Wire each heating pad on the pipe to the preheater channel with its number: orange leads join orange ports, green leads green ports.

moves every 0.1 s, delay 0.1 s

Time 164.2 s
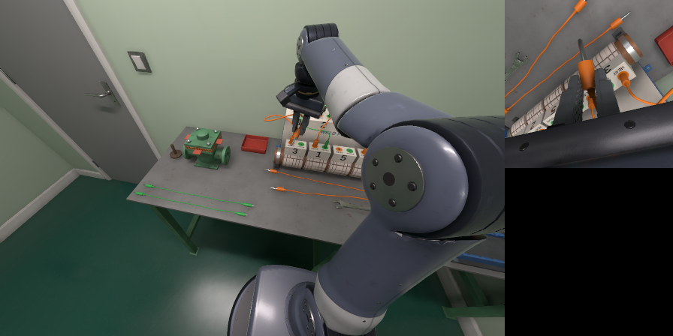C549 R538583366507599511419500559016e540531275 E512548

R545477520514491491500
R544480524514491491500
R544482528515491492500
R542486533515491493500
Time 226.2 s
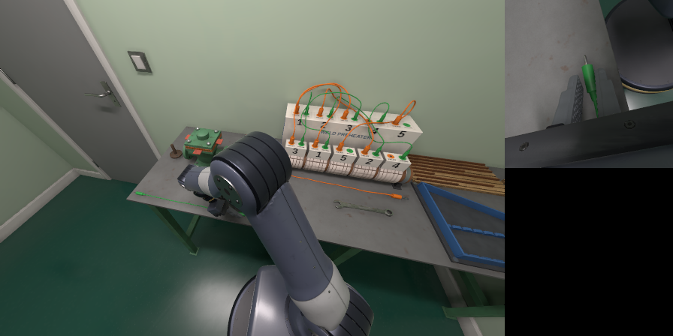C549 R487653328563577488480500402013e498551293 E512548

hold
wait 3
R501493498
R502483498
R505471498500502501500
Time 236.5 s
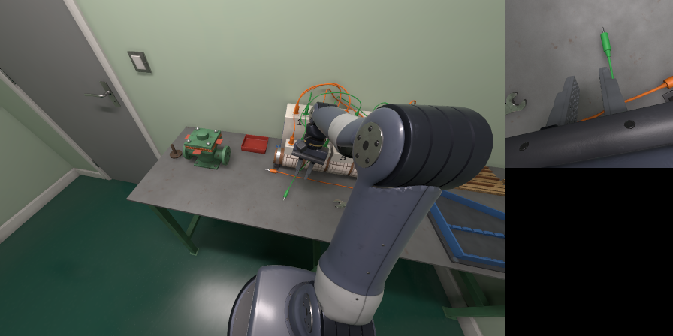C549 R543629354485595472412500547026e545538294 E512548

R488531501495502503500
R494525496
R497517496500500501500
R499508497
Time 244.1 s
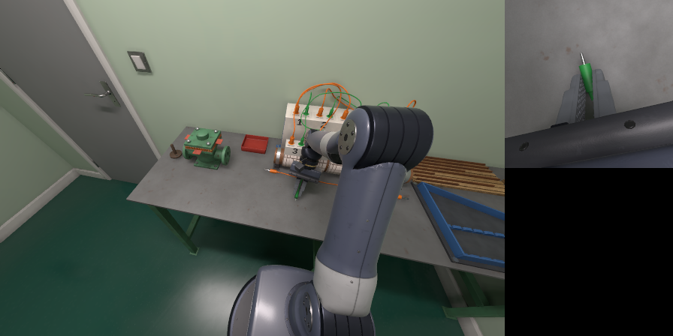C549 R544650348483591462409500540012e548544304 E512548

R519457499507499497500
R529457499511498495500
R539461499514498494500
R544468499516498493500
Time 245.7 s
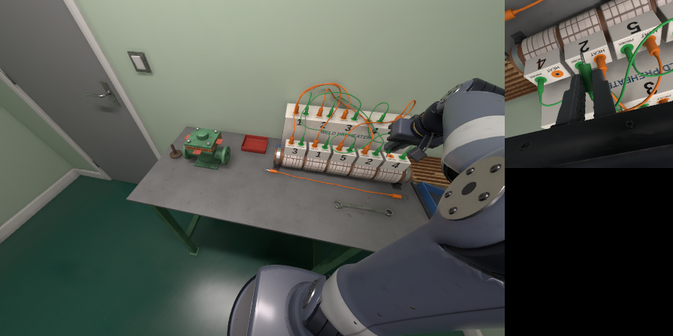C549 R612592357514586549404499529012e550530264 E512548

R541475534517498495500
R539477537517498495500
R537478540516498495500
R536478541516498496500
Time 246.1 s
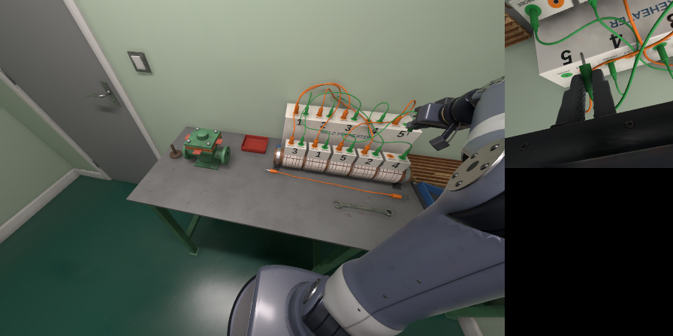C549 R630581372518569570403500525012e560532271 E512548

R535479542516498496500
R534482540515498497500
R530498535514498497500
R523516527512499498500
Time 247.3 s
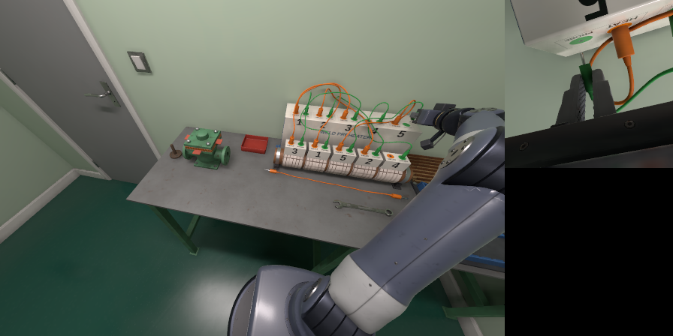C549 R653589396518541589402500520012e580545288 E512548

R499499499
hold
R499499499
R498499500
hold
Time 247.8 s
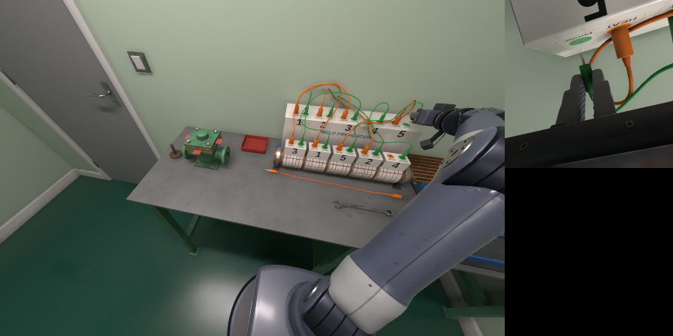C549 R652589396518542589402499520012e580545288 E512548

R499499499
hold
hold
R499504500
R499508501499500499500
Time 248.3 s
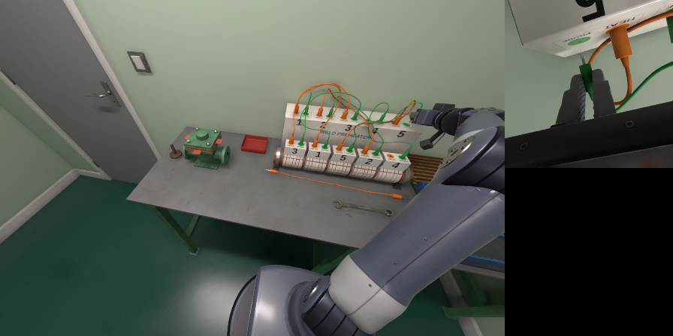C549 R652589396518542589402500520012e580545288 E512548

R499508501
R499505500
R500504499
R500504499
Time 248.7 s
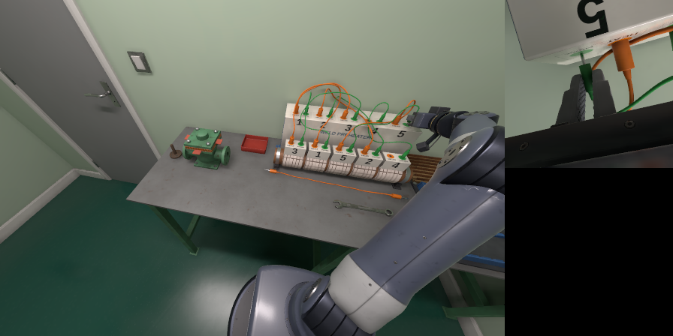C549 R652592397519542589402501520012e580545289 E512548

hold
hold
R500510499
R500516499
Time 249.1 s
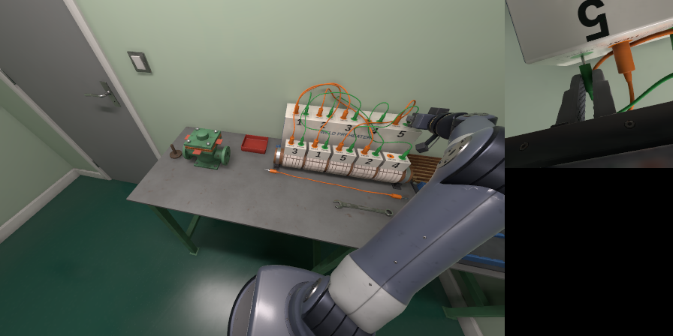C549 R652593397519542589402501520012e581546289 E512548

R500518500498501501500
R500520500
R500520500
R500515500
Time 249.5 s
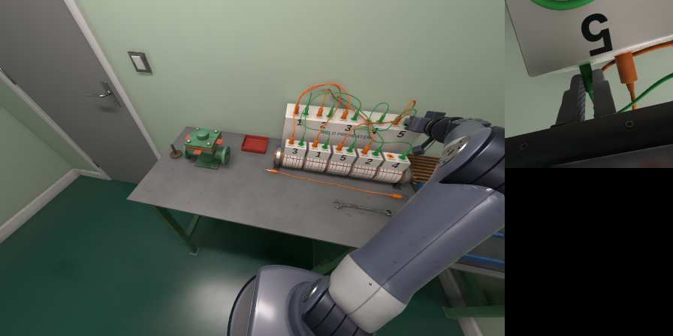C549 R652595397520540589402501521012e581546290 E512548

R500510500
R500505499497499501500
R500501499498499501500
R500498499
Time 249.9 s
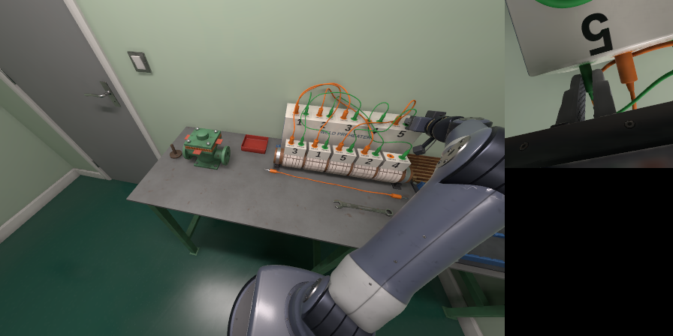C549 R652595397519541589402501521012e581546290 E512548

hold
hold
R500498498500500500512
R499498497
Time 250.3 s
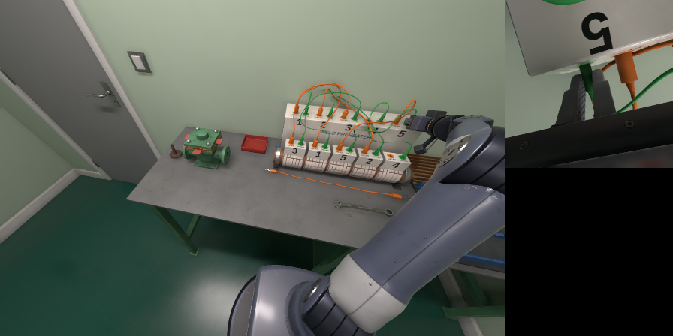C549 R652595397518543589402500520012e581546289 E512548

R497494488
R495491478
R492489470497496500500
R489491468493492501520
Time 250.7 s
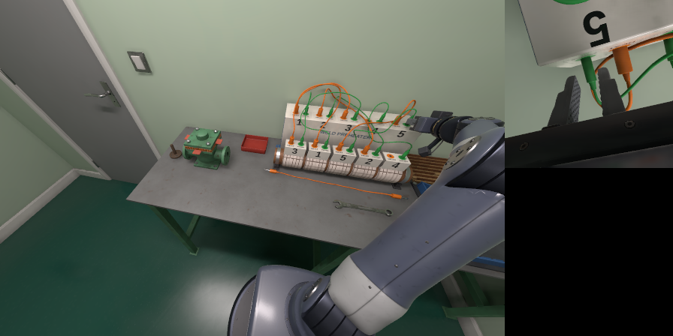C549 R651593391518543589402500520024e579543286 E512548

R489494471490489501500
R490497474488486501500
R490499476487485501500
R491499475486486500500
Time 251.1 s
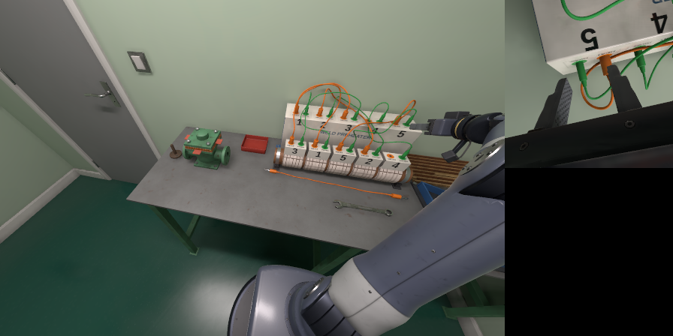C549 R646590378502556583400501502044e578541280 E512548

R490499475487486499500
R491498474487485498500
R491498475487485498500
R491498475488486497500
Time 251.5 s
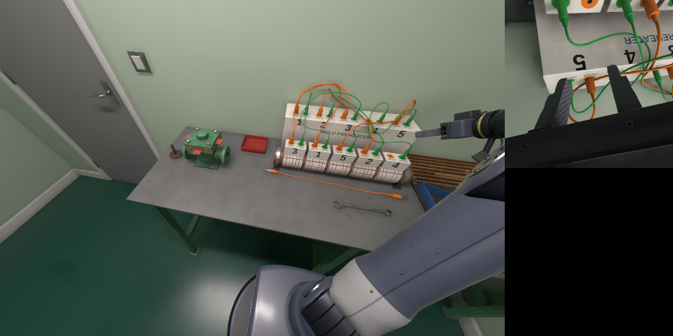C549 R642590368487572568402501480044e580541279 E512548

R491498474488486496500
R492498474488485496500
R493498475488485496500
R493498475488486495500
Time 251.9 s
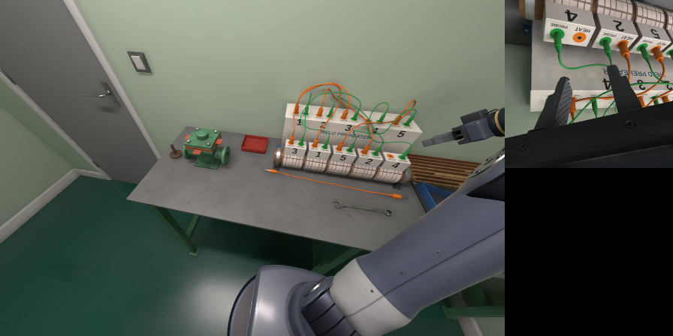C549 R639589356478584550409500459044e581542280 E512548

R492499475489486493500
R493500477489486493500
R494502479489485493500
R494504481490485492500
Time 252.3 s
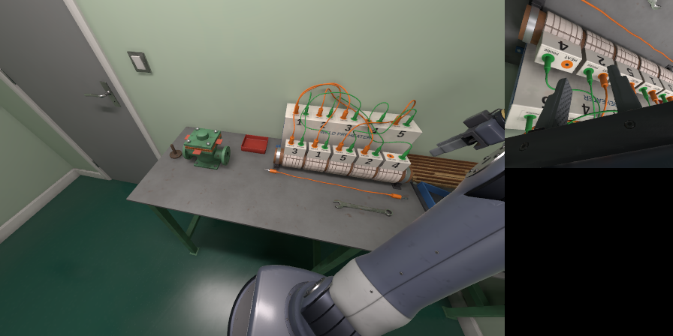C549 R636589346478593530419500441044e580541280 E512548

R494505482491486491500
R495506483491486491500
R496508486491486491500
R497510488492486490500
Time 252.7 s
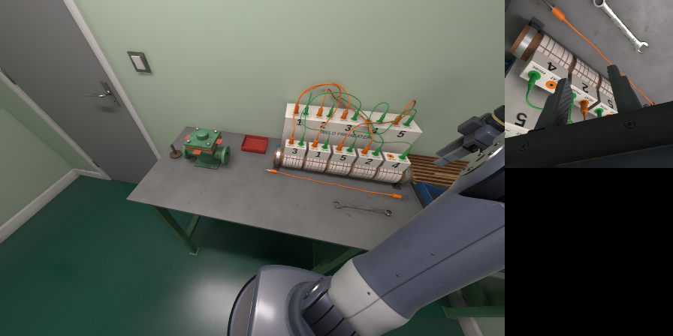C549 R634592339486598513434501424044e576539279 E512548

R497512490492486489500
R497513492493486489500
R497514494494486489500
R498516495494486489500
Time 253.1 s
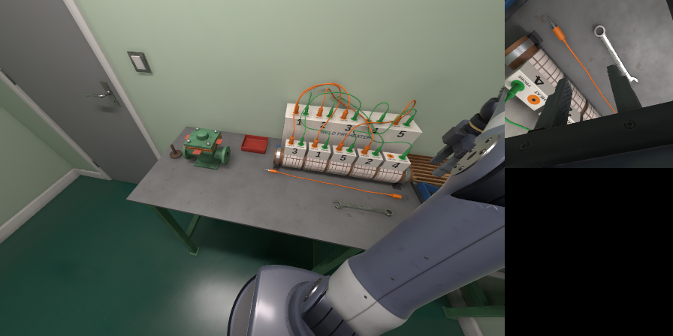C549 R633597335501600500452501412044e570537278 E512548

R498518498495486488500
R499519500496486488500
R499521501496486488500
R499523503497486487500
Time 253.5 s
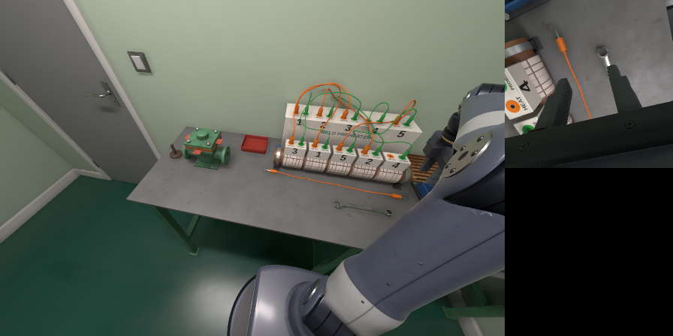C549 R633605334519598495473500404044e564535277 E512548

R499523505498486487500
R499523506499486487500
R499523507499486488500
R499524506500486488500
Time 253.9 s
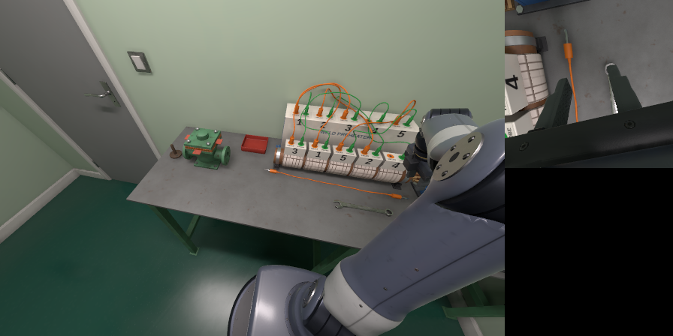C549 R632616337539592498494500400044e560533275 E512548

R499524506501486487500
R500524507501487487500
R503529509502487487500
R506535509502487488500
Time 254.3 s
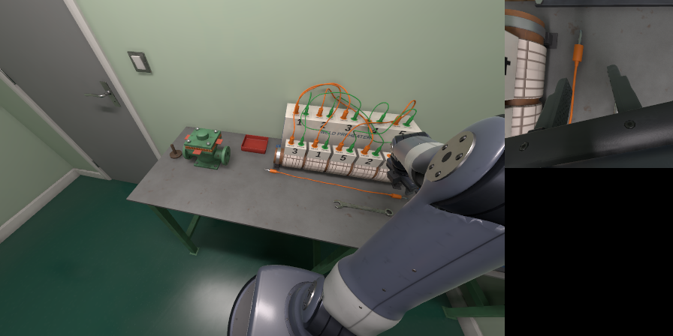C549 R632627340555583508515500401044e558533276 E512548

R509537508502490492500
R513534507502495496500
R512527505501498498500
R509518503
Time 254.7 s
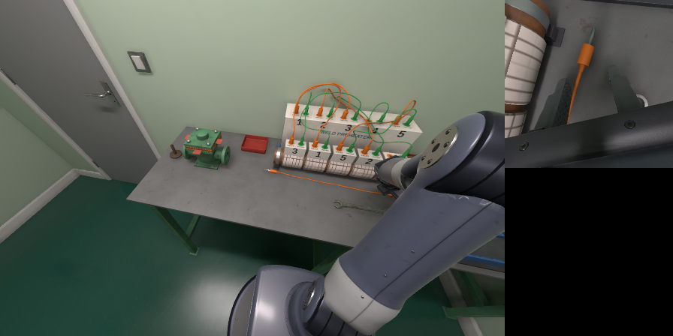C549 R636642344561577518527500404044e563537283 E512548

R505508501
hold
hold
R506501502500503500497
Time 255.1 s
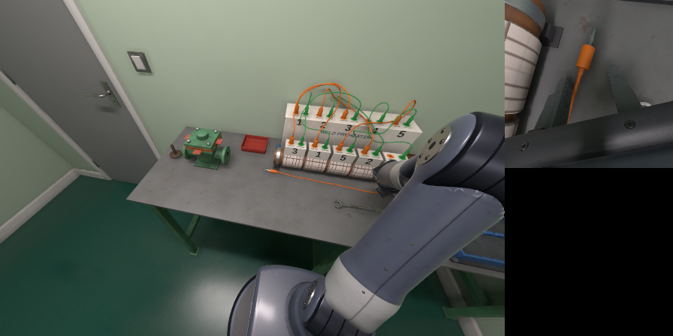C549 R638646345562577518528500404044e567539287 E512548

R513505505500505500500
R517510508500507500500
R517512507500507499500
R512512505500504499500
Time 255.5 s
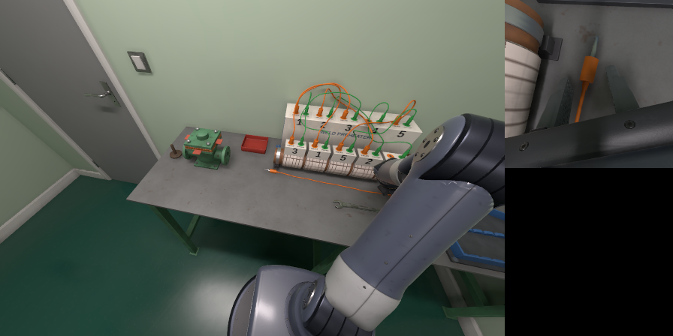C549 R644649347563577513520500402041e570542291 E512548

R507511502
R502506500500500500500
R500501499
hold
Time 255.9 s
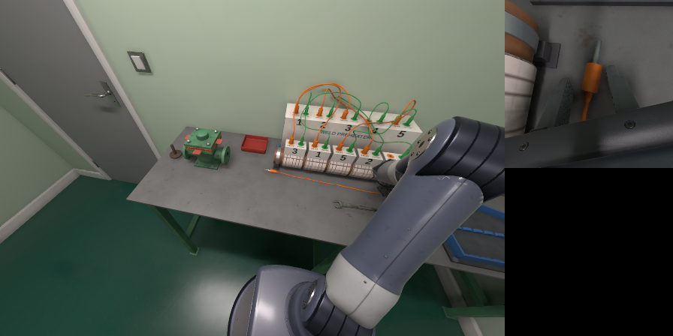C549 R646653348564576511518500402041e574545295 E512548

R500500499500500500460
hold
hold
hold
hold
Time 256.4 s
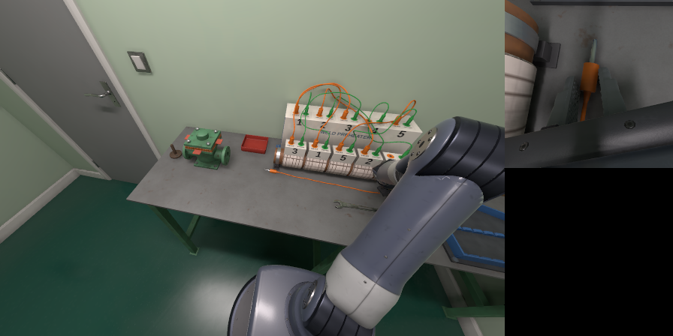C549 R646653348564576511518500402021e574545295 E512548

hold
hold
hold
R500492500
R500482499
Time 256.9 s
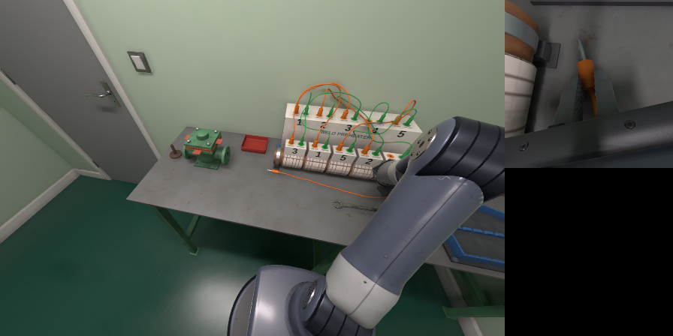C549 R646653348563576511518500402015e574545295 E512548

R497470496500502501500
R494464491500504502500
R488465480500509505500
R482471470500514507500
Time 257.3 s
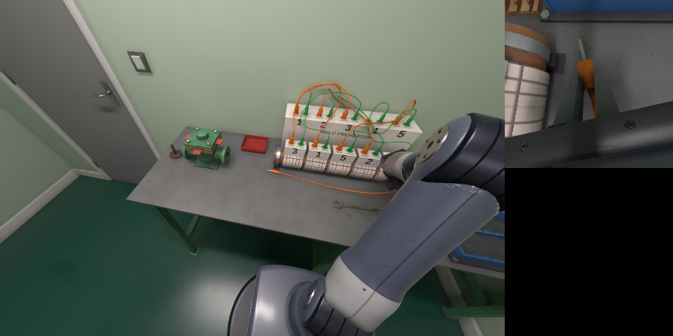C549 R644639345562578508513500401015e569541289 E512548

R478480464500516508500
R476488463500517509500
R476492463500518509500
R477493463500518509500
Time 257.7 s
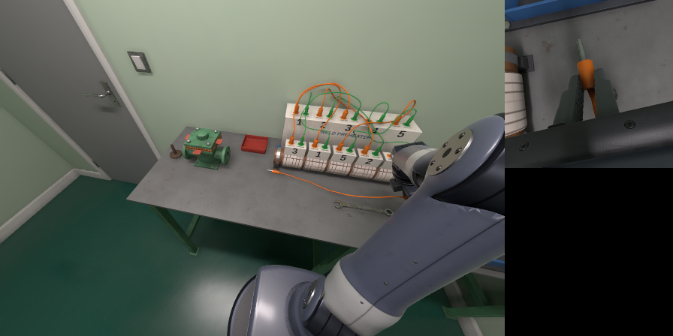C549 R635631330553585495489501401015e561535279 E512548

R477493463501518508500
R476493463502518508500
R476493464503517508500
R477493464503517508500
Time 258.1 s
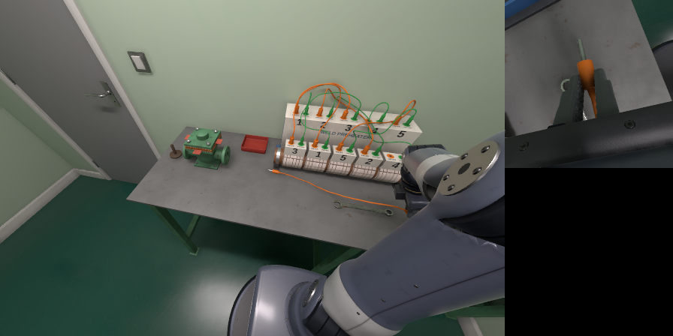C549 R625628314539591485463501407015e555531269 E512548

R477492465503517508500
R477491466504518508500
R478489467505517507500
R481486469506517508500
